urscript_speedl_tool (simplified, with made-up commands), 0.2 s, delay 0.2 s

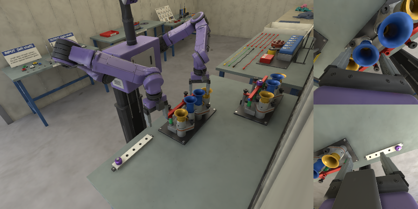R -50 534 620, 0 100 0, -81 0 -59, 84. L 191 572 875, 0 100 0, -99 1 12, 84. Base. Camera 781, -6 59 81, 100 10 0

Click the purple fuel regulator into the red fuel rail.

right: speedl(in_tool([0.105, 0.218, 0.113, 0.01, -0.01, -0.05]), a=5)
right: rq_move(28)
left: speedl(in_tool([-0.167, -0.084, -0.017, 0.00, 0.00, 0.00]), a=5)
left: rq_move(27)
set_base([0.000, 0.000, 0.00])
